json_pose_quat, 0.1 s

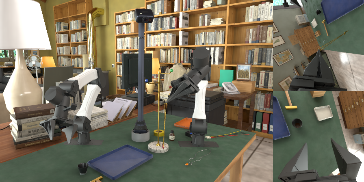R 319 -309 127, 59 -1 -81, 62 -64 45, 75. L 306 118 283, 47 -66 -59, 3 67 -74, 0. Camera 1109 42 466, -98 -6 -18, -6 100 -1
{"right": {"position": [0.319, -0.309, 0.127], "rotation": [0.133, 0.863, 0.400, 0.278], "gripper": 0.075}, "left": {"position": [0.306, 0.118, 0.283], "rotation": [0.226, -0.082, 0.887, -0.395], "gripper": 0.000}}

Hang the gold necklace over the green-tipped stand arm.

{"left": {"position": [0.302, 0.126, 0.292], "rotation": [0.243, -0.065, 0.878, -0.407]}}
